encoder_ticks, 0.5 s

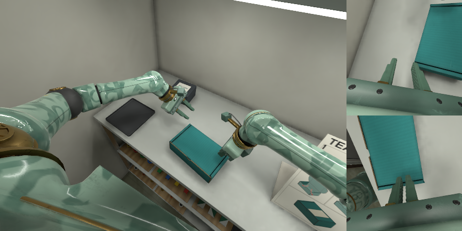R joints 61 17 -80 91 90 -90 21, 422 13 962, 2 26 -97, 97 -23 -4, 8. L joints 47 47 -58 83 110 -58 -75, 523 205 975, 27 -63 -73, -90 11 -43, 34. Torso joints 455. Base. Camera 100 39 1488, 56 32 -76, 50 -87 0
2742,2242,1134,3082,3071,1026,2288,8,2579,2586,1385,2997,3301,1383,1195,34,455,0,0,2048

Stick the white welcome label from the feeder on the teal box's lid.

2816,2138,1098,2959,3154,915,2337,0,2351,2540,1673,2851,3325,1701,608,30,455,0,0,2048
